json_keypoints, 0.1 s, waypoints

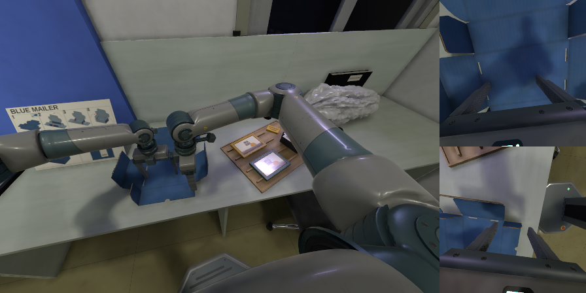R 469 -38 97, 0 0 -100, -98 19 0, 85. L 598 98 15, 0 0 -100, -18 -98 0, 127. Base. Head -20 46. Camera 128 -28 612, 65 -24 -72, -34 -94 0
{"right": {"points": [469.5, -38.0, 217.0, 520.7, -47.4, 96.9, 417.8, -27.9, 97.1]}, "left": {"points": [597.6, 98.2, 134.8, 584.4, 25.7, 14.8, 611.0, 170.7, 14.8]}, "base": [0.0, 0.0, 0.000], "head": [-0.351, 0.800]}

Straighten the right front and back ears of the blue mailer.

{"right": {"points": [477.2, -38.1, 169.0, 529.1, -47.5, 49.1, 425.9, -29.6, 48.8]}, "left": {"points": [597.5, 98.6, 120.9, 584.0, 26.1, 0.7, 610.8, 171.7, 1.1]}, "base": [0.1, 0.0, 0.000], "head": [-0.347, 0.799]}
